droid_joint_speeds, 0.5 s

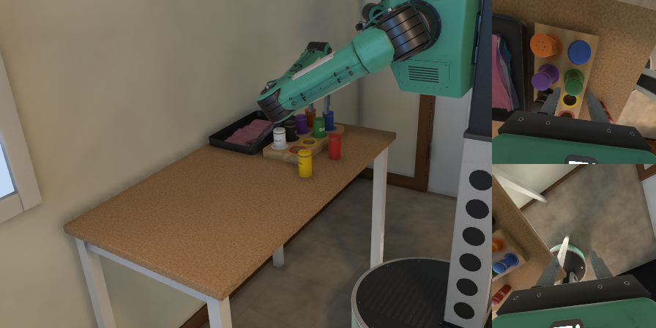R joints 109 78 -124 126 84 -75 -113, 428 -390 203, 1 0 -100, -34 -94 0, 61. L joints 58 13 -77 103 60 -101 -7, 474 -36 131, 1 1 -100, -100 -1 -1, 52. Torso joints 725. Base. Camera -401 1534 779, 56 -71 -43, -81 -59 -8

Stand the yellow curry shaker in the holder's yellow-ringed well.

[0.00, 0.00, 0.00, 0.00, 0.00, 0.00, 0.00, 0.44, -0.04, 0.26, 0.04, 0.30, 0.02, -0.02, 0.02, 0.48, 0.000, 0.000, 0.000, 0.000]
